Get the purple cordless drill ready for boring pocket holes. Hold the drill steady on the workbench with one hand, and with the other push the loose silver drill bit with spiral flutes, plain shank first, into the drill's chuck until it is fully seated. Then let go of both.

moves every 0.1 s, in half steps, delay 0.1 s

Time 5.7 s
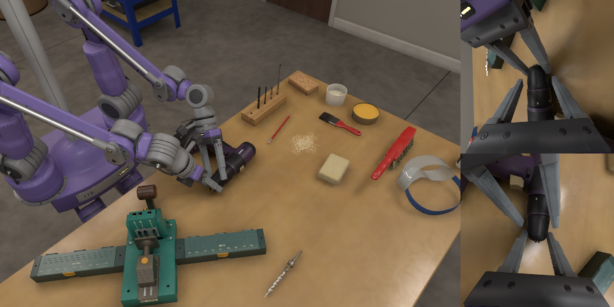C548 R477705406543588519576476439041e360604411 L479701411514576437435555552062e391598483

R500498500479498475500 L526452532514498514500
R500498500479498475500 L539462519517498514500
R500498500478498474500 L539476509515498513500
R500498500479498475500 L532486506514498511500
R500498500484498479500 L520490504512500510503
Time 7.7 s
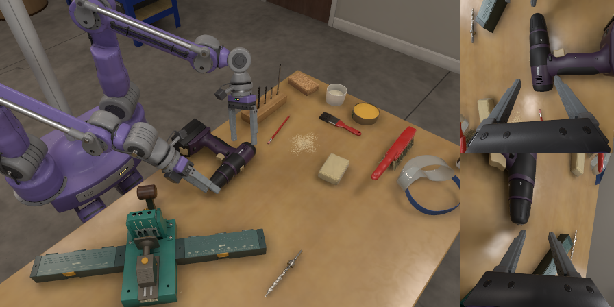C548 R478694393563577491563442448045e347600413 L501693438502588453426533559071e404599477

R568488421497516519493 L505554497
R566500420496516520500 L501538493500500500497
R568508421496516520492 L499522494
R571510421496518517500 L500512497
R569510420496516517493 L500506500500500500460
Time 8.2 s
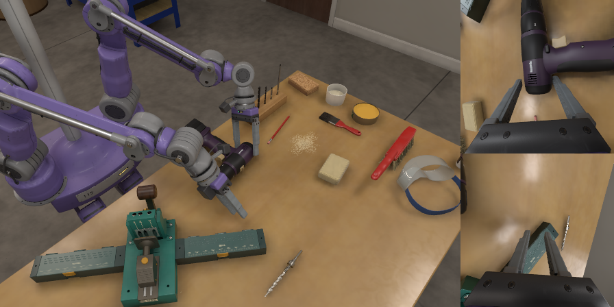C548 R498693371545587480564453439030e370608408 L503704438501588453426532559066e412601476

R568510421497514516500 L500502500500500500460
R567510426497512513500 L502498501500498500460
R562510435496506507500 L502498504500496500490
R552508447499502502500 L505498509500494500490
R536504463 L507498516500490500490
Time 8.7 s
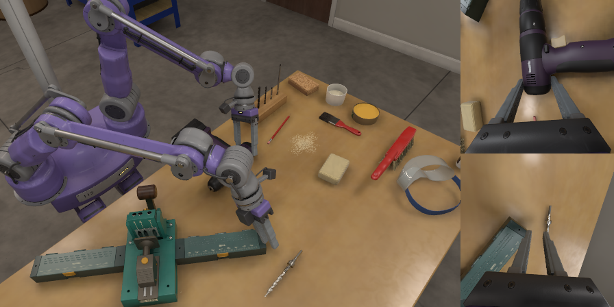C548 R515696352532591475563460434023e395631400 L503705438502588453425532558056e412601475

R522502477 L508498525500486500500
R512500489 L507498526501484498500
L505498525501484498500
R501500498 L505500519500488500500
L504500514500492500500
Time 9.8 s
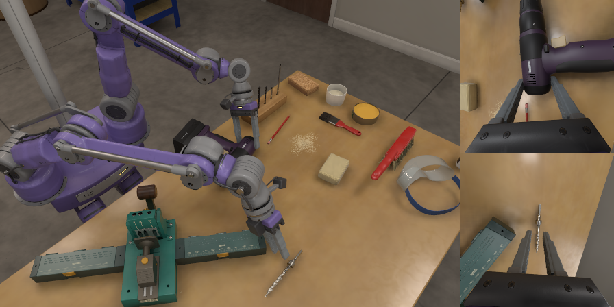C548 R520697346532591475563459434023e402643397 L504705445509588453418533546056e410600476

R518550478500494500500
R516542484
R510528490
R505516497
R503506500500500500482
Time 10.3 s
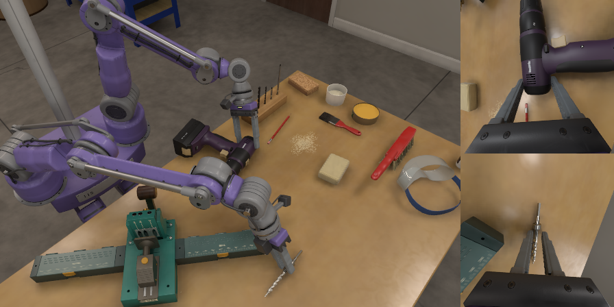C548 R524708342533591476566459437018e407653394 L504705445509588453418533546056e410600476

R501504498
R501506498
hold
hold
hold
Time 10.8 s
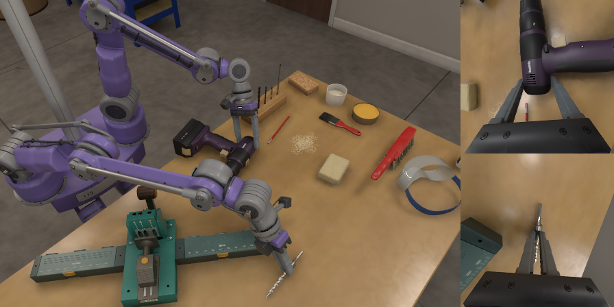C548 R524708341534591476566459437008e407654394 L504705445509588453418533546056e410600476

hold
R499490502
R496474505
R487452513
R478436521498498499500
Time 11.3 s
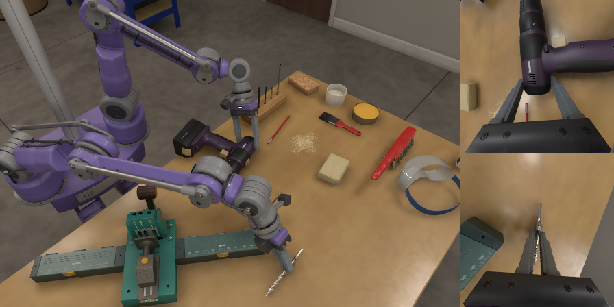C548 R524705342533591476566460436009e407654394 L504705445509588453418533546056e410600476

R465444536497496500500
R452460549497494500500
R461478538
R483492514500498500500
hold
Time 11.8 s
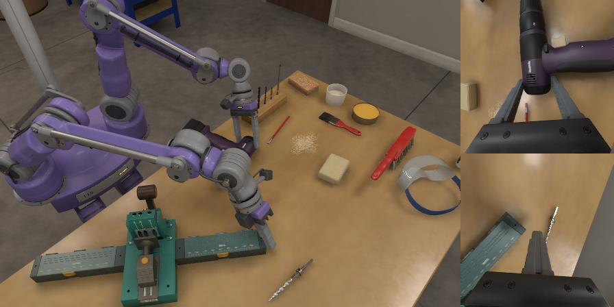C548 R514693351535591476568458440000e395630399 L504705445509588453418533546056e410600476

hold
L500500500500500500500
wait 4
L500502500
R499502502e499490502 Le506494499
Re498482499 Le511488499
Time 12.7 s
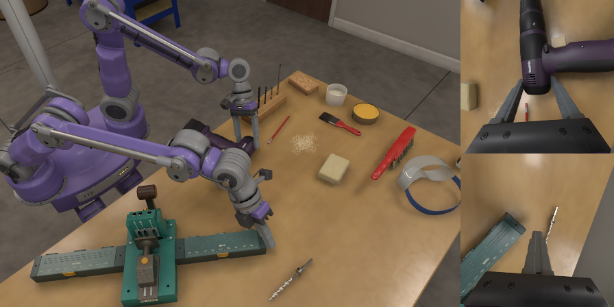C548 R514693351535591476568458440000e394630399 L504705445509588453418533546056e410600476

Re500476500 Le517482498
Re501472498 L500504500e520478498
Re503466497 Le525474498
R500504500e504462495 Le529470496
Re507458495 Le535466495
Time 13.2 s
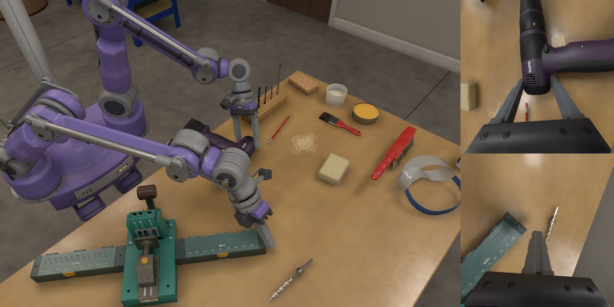C548 R514693351535591476568458440000e394623399 L504705445509588453418533546056e414595476

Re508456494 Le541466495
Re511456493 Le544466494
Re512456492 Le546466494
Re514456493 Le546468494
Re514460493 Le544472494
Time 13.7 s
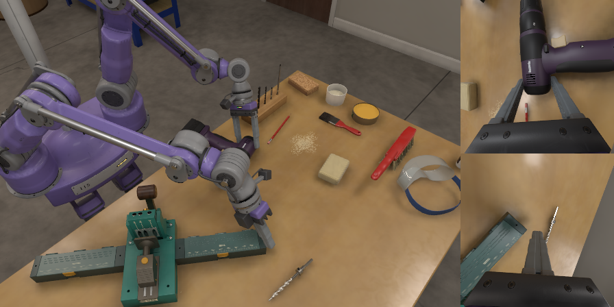C548 R514694351535590476568458440000e397611397 L504705445509588453418534546056e425585474

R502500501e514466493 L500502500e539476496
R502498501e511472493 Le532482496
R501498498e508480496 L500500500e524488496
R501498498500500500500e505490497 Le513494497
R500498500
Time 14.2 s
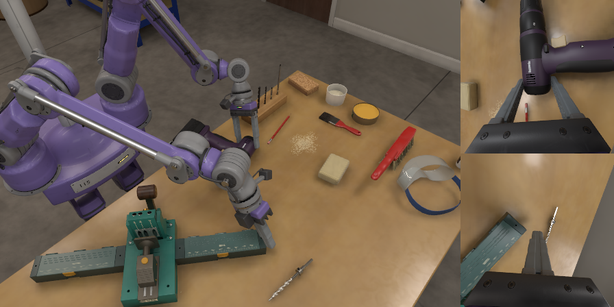C548 R514694351535591476568458440000e400602395 L504705445510588453418534546056e435579473

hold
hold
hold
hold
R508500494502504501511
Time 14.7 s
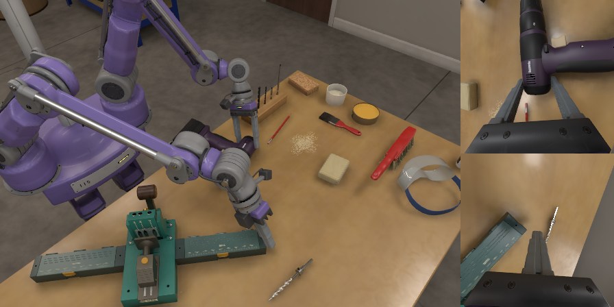C548 R514694351535591476568458440000e400602395 L504705445510588453418534546056e435579473

R516502484503508503522
R527504473505512504500
R535506467506514505500
R535506467506514505500
R531506471506514505500
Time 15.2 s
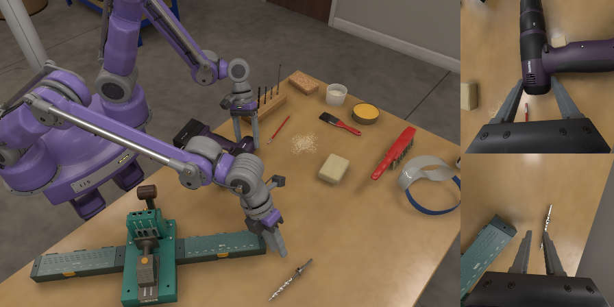C548 R520695346530592476564462433022e406610393 L504705445510588453418534546056e435579473

R522504479505512504500
R514502486503508503500
R506500492502506501500
R503500497
hold
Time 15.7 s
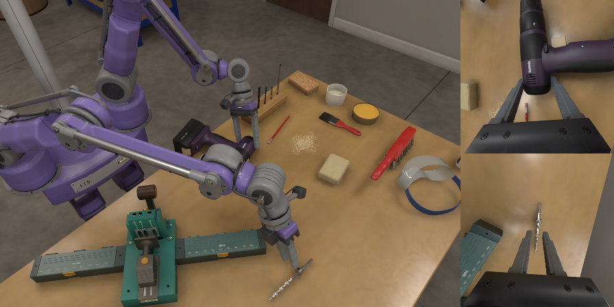C548 R525696341524594478558468425022e413624390 L504705445510588453418534546056e435579473

hold
R505514494500498500500
R509530486500498500497
R512544482
R515552482
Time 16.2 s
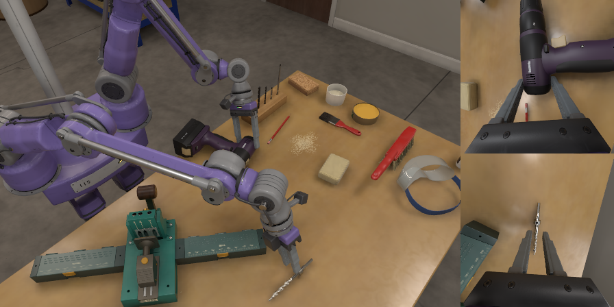C548 R526700339524594478558467426019e414627389 L504705445510588453418534546056e435579473

R511546486
R506530492
R504514495
R503506497500500500481
R501504498
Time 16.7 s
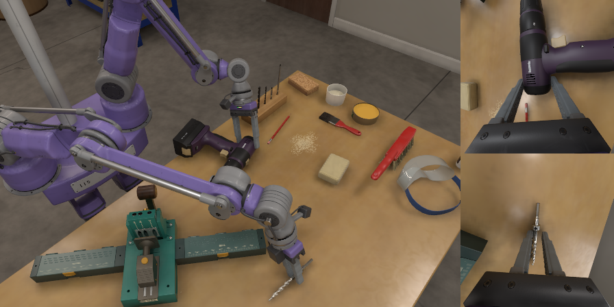C548 R529709336524594478559467426012e417638387 L504705445510588453418534546056e435579473

R500504500
hold
hold
R497490500
R493472505
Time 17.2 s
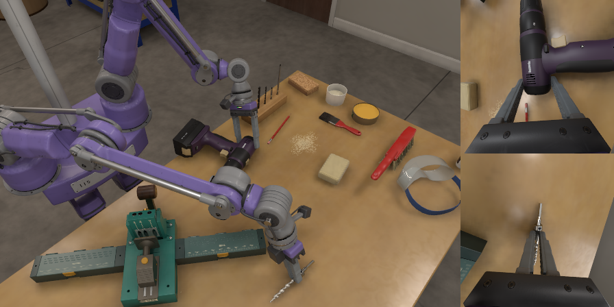C548 R529709336525594478558467426008e417638387 L504705445510588453418534546056e435579473

R484446516500498500500
R471430528
R455442545497494497500
R439464561494488498500
R429482571494486498500
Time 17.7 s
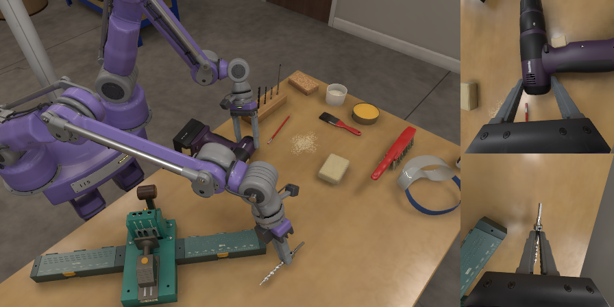C548 R520695344527594477561465429008e410618391 L504705445510588453418534546056e435579473

R426494571494484498500
R426500571494484498500
R426500571494484498500
R427498572495484496500
R427498572495484496500
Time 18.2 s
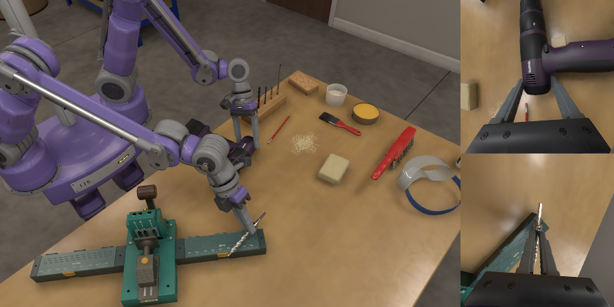C548 R500694364534591476569459441008e392593400 L504705445510588453418534546056e435579473

R427500572494484498500
R427500572493486496500
R429504571493486496500
R432512566495486496500
R448530550498492499500
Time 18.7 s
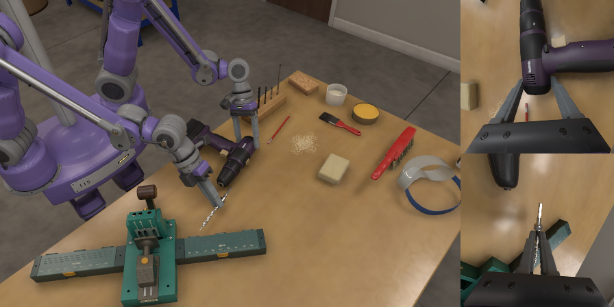C548 R480694383541588475575452454008e376581407 L504705445510588453418534546056e435579473

R465546533
R484542516
R496530505
R500516500500498500500
R500506500
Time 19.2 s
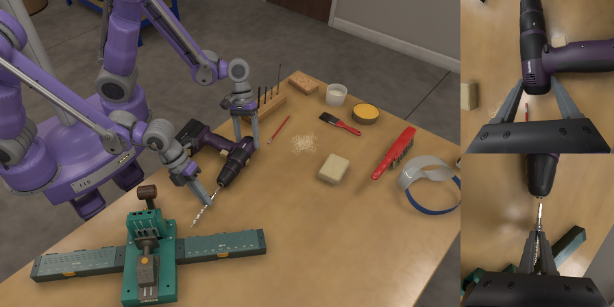C548 R473703389542587476576451456008e377581409 L504705445510588453418534546056e435579473

hold
R500500500
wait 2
R500500503
R502500507
R505500509
R505500509
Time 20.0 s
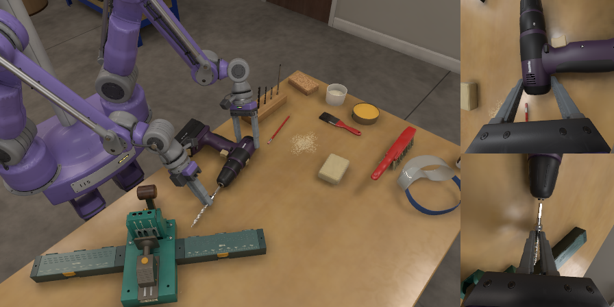C548 R473704390543587476576451457008e378582409 L504705445510588453418534546056e435579473

R505500509
R505500509
R507498511
R507498511500502500500
R507500511
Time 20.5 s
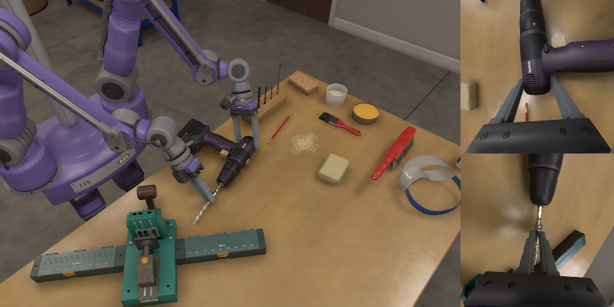C548 R475704393542587476576451457008e379582410 L504705445510588453418534546056e435579473

R505500509
R505500509
R507500511
R507500511
R506500508
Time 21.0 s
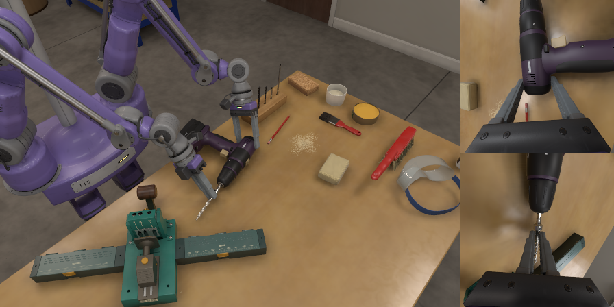C548 R476704396542587476576451456008e380582411 L504705445510588453418534546056e435579473

R506500508
R506500508
R505500507
R506500508
R507500511
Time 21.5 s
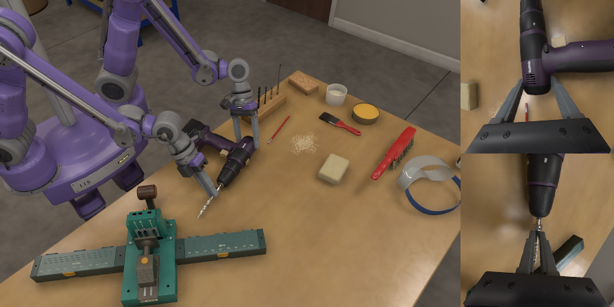C548 R477704397542587475576452456008e380583411 L504705445510588453418534546056e435579473

R507500511
R505500509
hold
hold
R505500507503498500525
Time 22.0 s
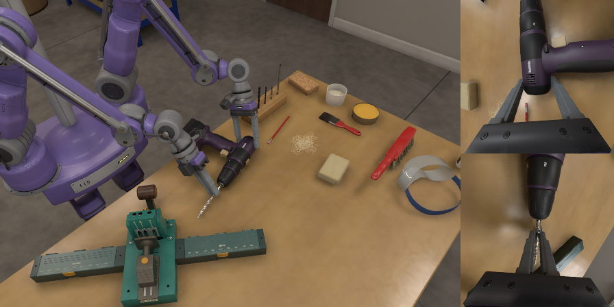C548 R478704398542587475576451456008e381583412 L504705445510588453418534546056e435579473

hold
hold
R502500507501500498500
hold
hold
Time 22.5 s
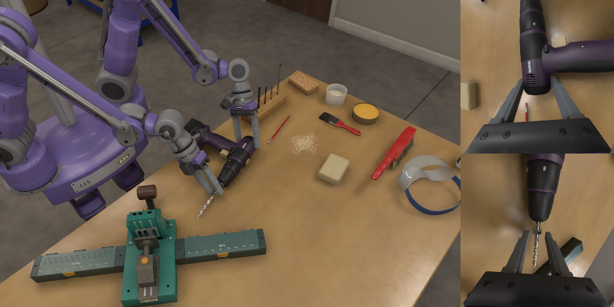C548 R478704399542587476576451456033e381583412 L504705445510588453418534546056e435579473

R502500504501498498518
R505498512504496493500
R512496523503494487500
R519496534506492484500
R525498542507490482500
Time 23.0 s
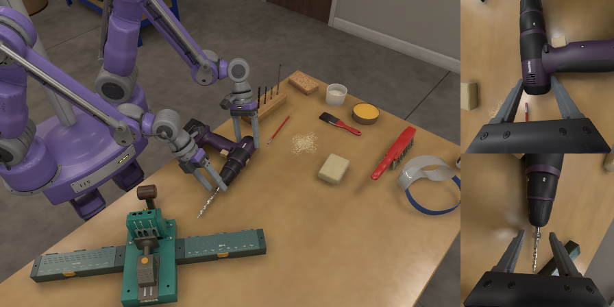C548 R480703403549585479574447458051e381583412 L504705445510588453418534546056e435579473

R526502540507490479500
R523504532505492481500
R516504521505494488500
R510502513502496494500
R505502507
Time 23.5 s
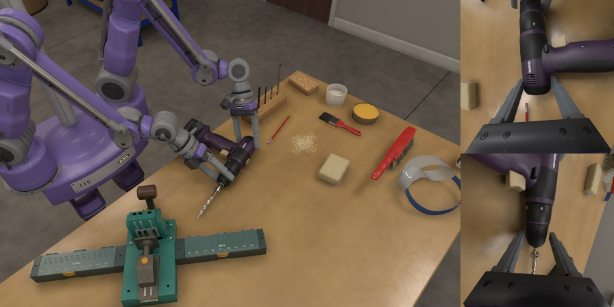C548 R486704411562578487569439460051e384585414 L504705445510588453418534546056e435579473

hold
hold
R500500500500500500460
R500500500500500500460
R500500500500500500460
R501498498501500498490
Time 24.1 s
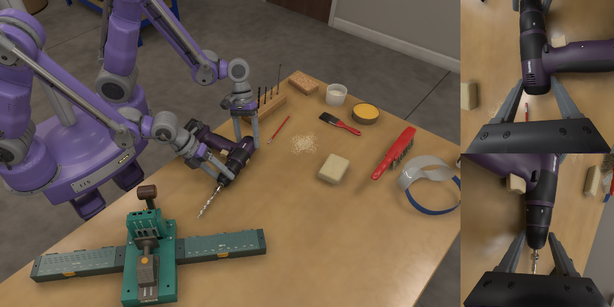C548 R486704412562577488568439461044e384585414 L505705445510588453418534546056e435579473

R501498498500500500490
R501498498507500511490
R501498498515500523500
R500498500518500528500
R500498500519502531500
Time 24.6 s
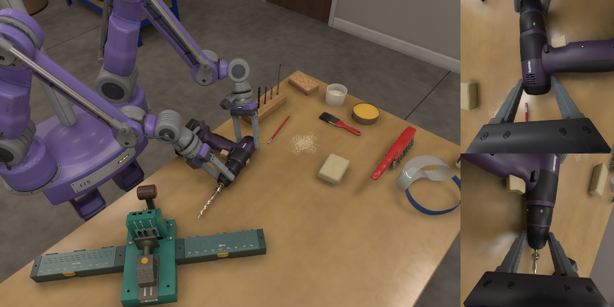C548 R486704412555583492574447458044e383585413 L505705445510588453418533546056e435579473

R500498500519502531500
R500498500519502531500
R500498500519502531500
R500498500519502531500
R500498500519502531500
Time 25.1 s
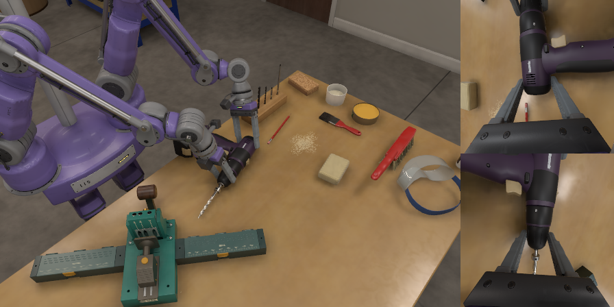C548 R486704412527596508585480451044e387587410 L505705445510588453418533546056e435579473

R500498500520502532500
R500498500520502532500
R500498500520502529500 L500500500
R500498500520502529500
R500498500519502531500
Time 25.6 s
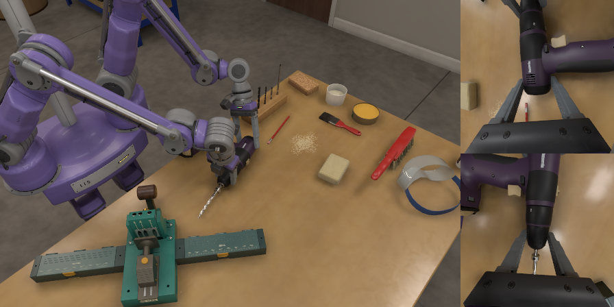C548 R486704412498597525586515451044e398596406 L504705445510588453418533546056e435579473

R500498500513500521500
hold
hold
R501498498502502501512 L500500500500500500512
hold
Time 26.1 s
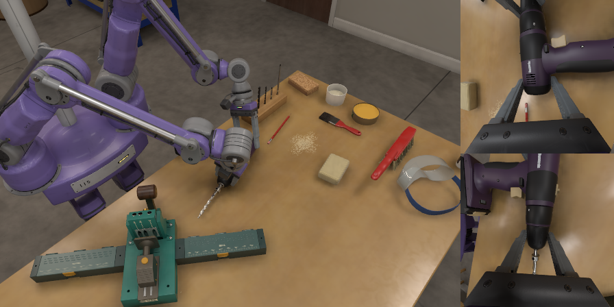C548 R485704413484593534582532453044e404603404 L504705445510588453418533546056e435579473

hold
hold
R500500500499500502505 L500500500500500500503
R500494500 L500494503
R503486497500500500506 L499488507500500500503
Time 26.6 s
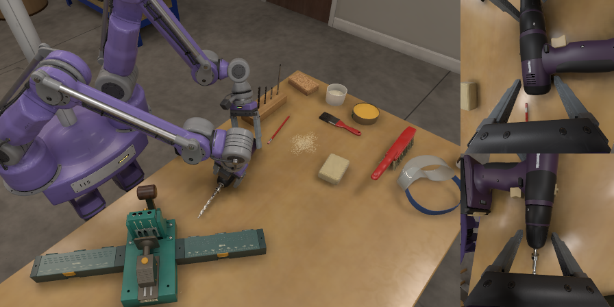C548 R486704412483593534582532452061e404604404 L505705445510588453418533546071e435579473

R505476491500500497500 L495478512
R506466487498500493506 L497468516500500500503
R503452487496500483500 L496458520
R502442488492500472506 L496448523500500500503
R491440495490500468500 L495442522
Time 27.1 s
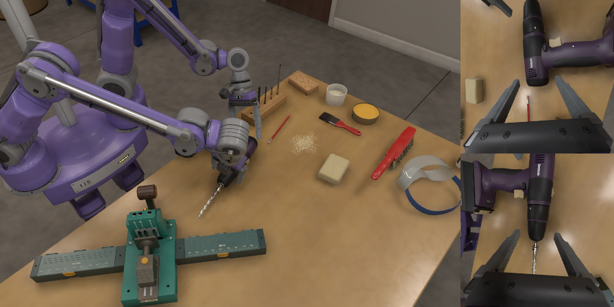C548 R487695410492595531584523452079e400599404 L504696449509588453418533546080e427576474

R481442505488500467500 L497440519
R478446511488500464500 L500444516
R480454512488500464500 L500450513
R484462507488500467500 L500458510
R488468505488500467500 L499466507
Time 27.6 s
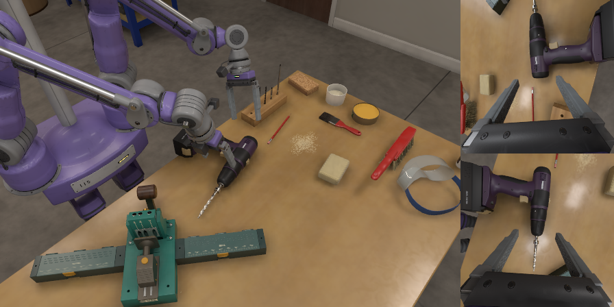C548 R482680411523595521587490451079e377581408 L503681454509588453418533546080e414573475

R493476505491500470500 L501476506
R497484503494500476500 L500484503
R500492500496500486500 L502492501
R500498500
R500500500
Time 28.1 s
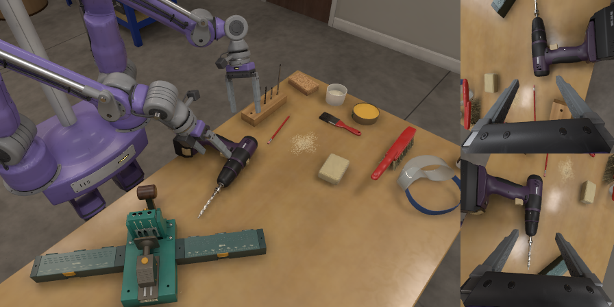C548 R481675412542589515582469452079e363576410 L503676455509588453418533546080e409573475

hold
hold
hold
hold
hold
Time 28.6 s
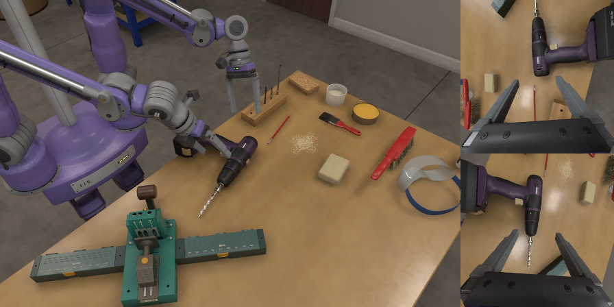C548 R481675412542589515582469452079e362576410 L503676455509588453418533546080e409573475

hold
hold
hold
hold
hold
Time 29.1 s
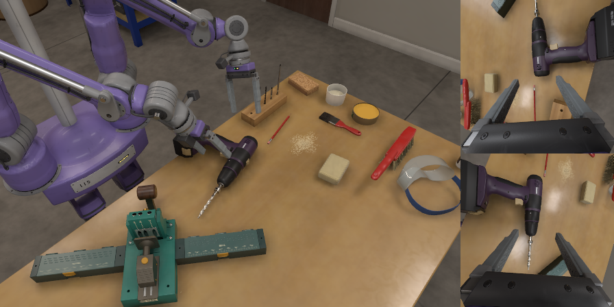C548 R481675412542589515582469452079e362576410 L503676455509588453418533546080e409573475

done
